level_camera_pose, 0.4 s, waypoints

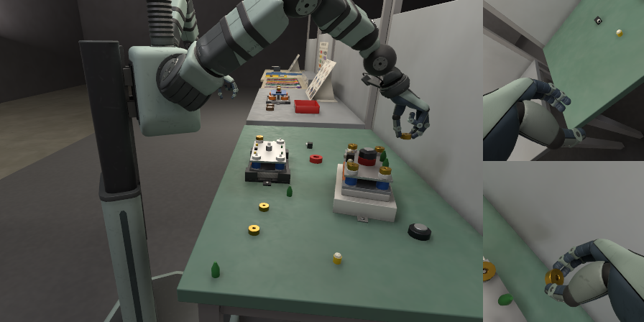R 418 214 737, 1 100 -1, 100 -1 -9, 19, tips 12 23 104, 20 54 105, 5 55 105, -8 36 47. L -63 232 1372, 1 100 0, -100 1 -3, 37, tips 12 -15 105, 20 -64 105, 5 -64 105, -8 -34 55. Base. Camera 1248, 0 37 93, 100 -1 0
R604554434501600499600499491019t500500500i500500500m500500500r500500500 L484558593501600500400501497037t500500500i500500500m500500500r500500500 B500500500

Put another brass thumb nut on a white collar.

R580558458500600499593501536004t501512497i499494499m500495498 Lr500500499
